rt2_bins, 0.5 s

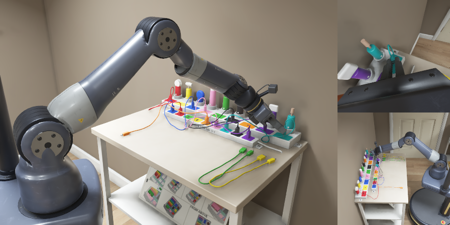R 795 74 63, 70 -29 -65, -38 -92 0, 11. Base. Camera 151 -653 481, 29 88 -37, 95 -31 0

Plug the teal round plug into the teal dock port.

0 130 132 128 128 128 128 255 128 128 128
